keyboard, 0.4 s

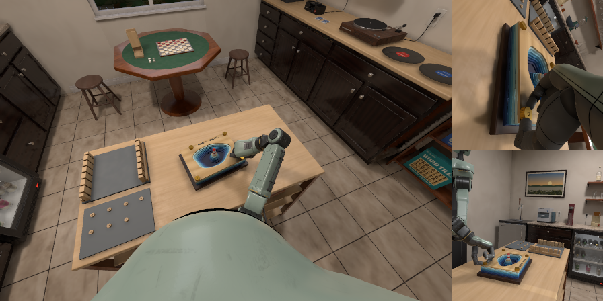R 78 732 502, -3 93 36, -100 -4 1, 10, tips 22 33 129, 24 71 131, 8 53 90, -13 48 79. Base. Camera 796, 0 80 59, 100 0 0

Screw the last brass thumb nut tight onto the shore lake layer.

> d1 f1 i1 e10 x10 thumb 2 18 -7 index 3 -13 -9 middle 0 -1 -4 ring 0 0 -4
